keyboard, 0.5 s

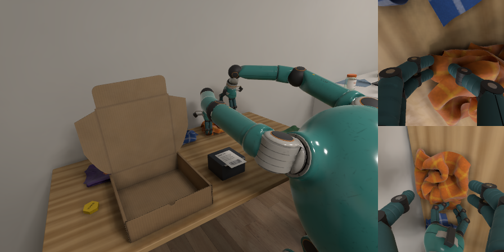R 180 416 1207, -18 93 33, 44 38 -82, 80, tips 0 -49 146, 12 48 147, -12 48 147. L 67 539 1168, -2 99 13, -3 -13 99, 20, tips 0 19 145, 12 -18 147, -12 -19 147. Base. Camera 1362, -3 39 92, 100 9 0

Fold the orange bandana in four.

L> f8 w1 index 0 -1 -1
